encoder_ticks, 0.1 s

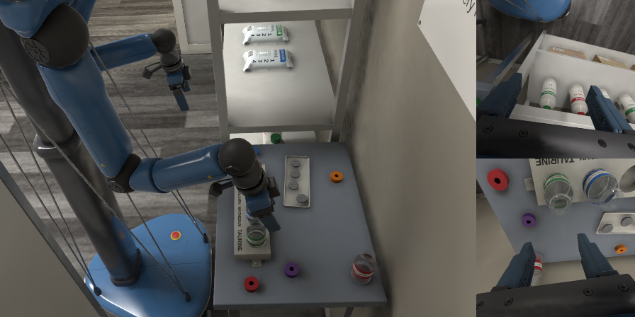R joints 20 1 121 8 -105 -21, 460 -325 161, 32 2 -95, -6 100 0, 62. L joints 7 -41 140 1 -91 -7, 222 229 93, 15 0 -99, 0 100 0, 94. Torso joints 833. Base. Camera 390 -888 962, 0 68 -73, 100 -5 -4
2280,2054,3430,2138,855,1811,62,2125,1581,3644,2058,1018,1969,94,833,0,0,2048

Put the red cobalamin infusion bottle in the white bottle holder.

2281,2132,3334,2134,875,1817,63,2126,1580,3644,2058,1018,1969,94,833,0,0,2048
